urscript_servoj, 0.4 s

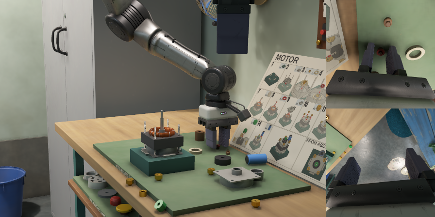R joints 52 61 -60 122 73 -95 55, 419 -300 361, 0 0 -100, 0 -100 0, 94. L joints 17 43 -49 81 46 -66 -31, 408 358 32, 0 0 -100, -86 -51 0, 28. Torso joints 590. Base. Camera 400 -1014 418, -10 97 -21, 99 10 0
servoj([0.9025, 1.0704, -1.0514, 2.1291, 1.2689, -1.6581, 0.9640]) # right
rq_move(0) # right
servoj([0.2934, 0.7570, -0.8508, 1.4120, 0.7962, -1.1463, -0.5411]) # left
rq_move(180) # left
set_torso([0.590])
set_base([0.000, 0.000, 0.0000])

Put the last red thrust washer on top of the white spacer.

rq_move(225) # left
